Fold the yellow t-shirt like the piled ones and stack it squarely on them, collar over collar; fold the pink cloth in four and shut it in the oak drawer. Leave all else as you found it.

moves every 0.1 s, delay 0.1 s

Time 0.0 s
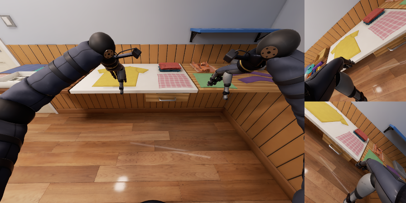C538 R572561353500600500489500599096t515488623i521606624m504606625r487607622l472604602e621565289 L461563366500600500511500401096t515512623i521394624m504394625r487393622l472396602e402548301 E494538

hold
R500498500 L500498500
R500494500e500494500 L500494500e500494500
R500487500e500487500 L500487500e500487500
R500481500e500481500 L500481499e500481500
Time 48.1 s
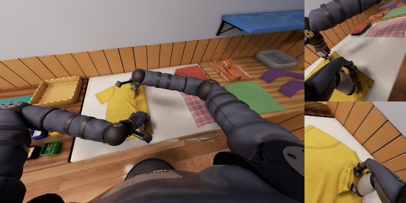C553 R467628369500600500458500591024t515527624i523567626m507567625r490540566l478539560e556581328 L489627307524597506472513405025t515473624i524433625m507433625r490460566l479461560e390572288 E489553

R483500493500497500500 L492500497501501496500
R483500493500497501500 L492500497501501496500
R483500493500498500500 L492500497501501496500
R484500493500498500500 L493500498501501496500
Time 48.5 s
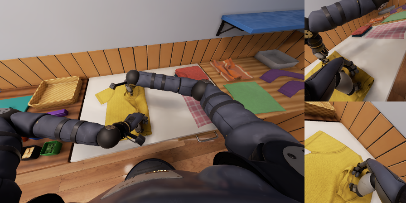C553 R460628366500600500454500589024t515527624i523567626m507567625r490540566l478539560e550582327 L486627306529595507472516405025t515473624i524433625m507433625r490460566l479461560e384573282 E489553

R484499493500498500500 L493501498501501496500
R486500494e488497500 L493501497501501496500e489498488
R486500494500498500500 L494500497501501497500e491498489
R488500495 L495500498501500497500e492500490
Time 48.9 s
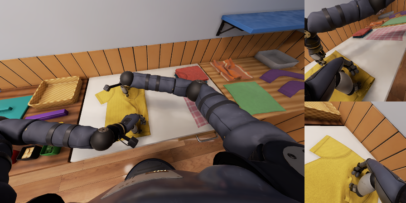C553 R453628363500600500452501588024t515527624i523567626m507567625r490540566l478539560e544581327 L483627305535593508472519406025t515473624i524433625m507433625r490460566l479461560e379572276 E489553

R490500495 L496500499e492501491
R492500496500499500500 L496500499500500498500e494500492
hold
hold
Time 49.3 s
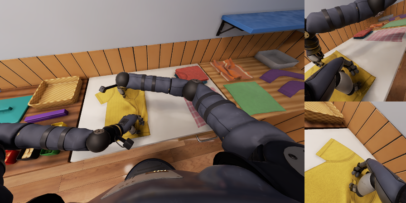C553 R449628361501600500450501587024t515527624i523567626m507567625r490540566l478539560e541581327 L482627305538592509472520406025t515473624i524433625m507433625r490460566l479461560e377573273 E489553

hold
hold
hold
R498496499t500494500i500506500m500506500 L500498500501501499500t500506500i500495500m500494500
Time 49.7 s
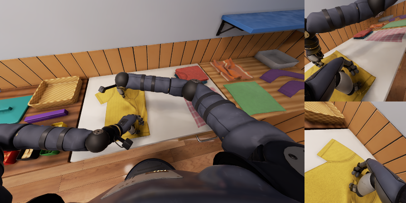C553 R449628361500600500450501587024t515527624i523567626m507567625r490540566l478539560e541581327 L482627305538592509472520406025t515473624i524433625m507433625r490460566l479461560e377572273 E489553

R498492499 L499496501
R498490499501500501500 L499494502501501499500
R499490499 L499493503501502499500i500498500m500499500
R499489499 L498493504501502499500
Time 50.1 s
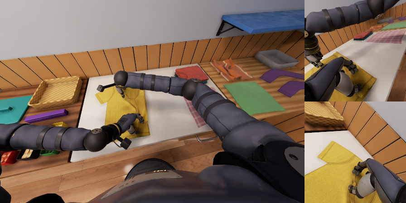C553 R448624361500600500450499587036t515521624i523573626m507572625r490540566l478539560e541579327 L481625305539591509471522407036t515478624i524428625m507427625r490460566l479461560e376571272 E489553

R500488499 L496493506501502498500
R503488498 L496492507501502498500
R507488498 L495492508
R514488499 L494491509500500499500
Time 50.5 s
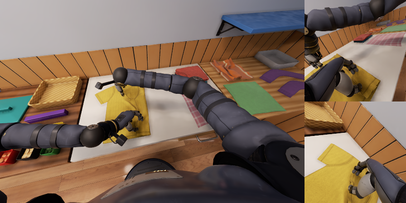C553 R449619360500600500450499587036t515521624i523573626m507573625r490540566l478539560e543577328 L480622308542590510469524408036t515478624i524428625m507428625r490460566l479461560e374567270 E489553

R521487499 L491491510499499500500
R528487498 L484491512498497500500
R533487497e531492503 L477491513498496501500
R536487497 L470491515498495501500
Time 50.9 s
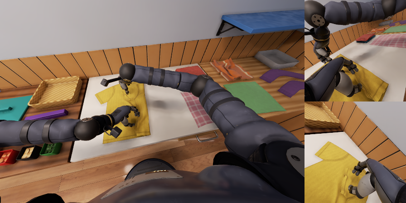C553 R460614359499600501450499587036t515521624i523573626m507573625r490540566l478539560e553576329 L473618313541591509472522407036t515478624i524428625m507428625r490460566l479461560e370561266 E489553

R536488495 L465491516498495501500e487477477
R532490493 L462492517497495501500e488475477
R527491492 L461492518497495502500
R519493490 L461494519496492503500
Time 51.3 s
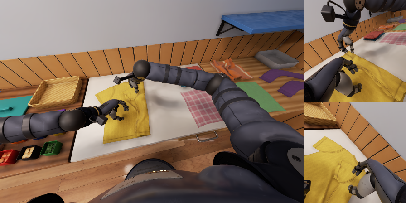C553 R474609357499600501450499587036t515521624i523573626m507573625r490540566l478539560e567574329 L457614320539592509479518404036t515479624i524428625m507428625r490460566l479461560e365551256 E489553

R512494488 L461494519495488505500
R507496486500499500500 L461495520494485506500
R505496486500498500500 L460496520494485506500
R505497486499497499500 L460497521494485506500e501486500
